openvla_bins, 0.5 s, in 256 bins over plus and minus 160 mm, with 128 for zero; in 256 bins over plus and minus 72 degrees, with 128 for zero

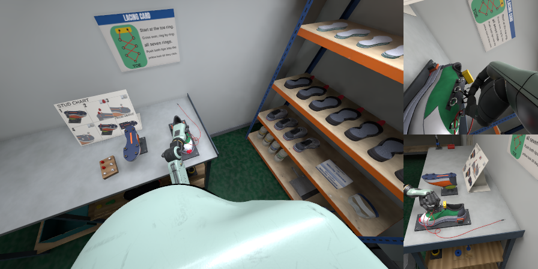R -106 -15 882, 35 1 94, -26 -96 10, 0, tips 21 48 129, 26 62 130, 8 54 76, -14 52 67. Base. Camera 822, 0 -59 -81

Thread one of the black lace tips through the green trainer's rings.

129 131 124 118 157 145 0 128 130 126 129 126 126 128 128 130 129 127 129 128 128 128
